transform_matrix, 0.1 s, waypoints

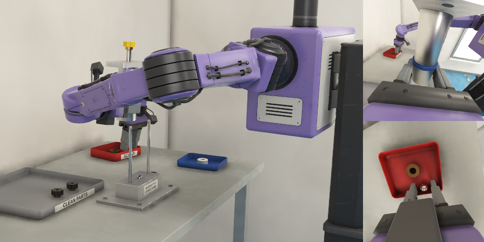R 707 -206 859, 22 -3 -97, -11 -99 0, 38. L 441 209 1080, 7 -98 -17, -100 -7 -1, 50. Base. Camera -411 1482 1348, 47 -86 -19, -88 -48 3
right matrix: 0.968 -0.113 0.225 0.707 -0.110 -0.994 -0.026 -0.206 0.226 0.001 -0.974 0.859; gripper: 0.038
left matrix: 0.005 -0.997 0.074 0.441 -0.173 -0.073 -0.982 0.209 0.985 -0.008 -0.173 1.080; gripper: 0.050
base: 0.000 0.000 0.000

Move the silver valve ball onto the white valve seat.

right matrix: 0.967 -0.107 0.231 0.705 -0.104 -0.994 -0.025 -0.206 0.232 0.000 -0.973 0.844
left matrix: 0.006 -0.997 0.075 0.440 -0.170 -0.075 -0.983 0.209 0.985 -0.007 -0.170 1.083; gripper: 0.040
